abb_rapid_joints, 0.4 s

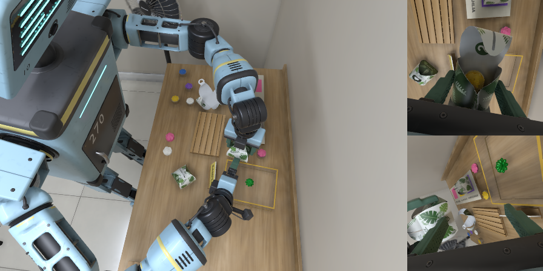R joints 71 41 -72 95 -79 43 -133, 507 -64 975, 17 80 -58, -11 -57 -82, 100. L joints 98 10 -86 72 -95 91 -40, 522 21 1016, 0 0 -100, 98 -21 0, 70. Torso joints 500. Base. Camera 483 -328 1735, -11 46 -88, 98 18 -3
T_ROB_R: MoveAbsJ [70.9,41.1,-71.6,95.2,-79.2,42.9,-133.5], vmax, fine, tool0;
T_ROB_R: g_MoveTo 100.1;
T_ROB_L: MoveAbsJ [97.7,9.9,-86.4,72.4,-94.9,91.1,-39.6], vmax, fine, tool0;
T_ROB_L: g_MoveTo 69.9;
Set_torso [499.6];
Set_base [0.0,0.0,0.0];

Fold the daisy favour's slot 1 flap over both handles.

T_ROB_R: MoveAbsJ [71.1,40.2,-71.9,94.9,-79.9,42.6,-132.6], vmax, fine, tool0;
T_ROB_R: g_MoveTo 100.2;
T_ROB_L: g_MoveTo 67.5;
Set_base [0.1,-0.1,0.0];
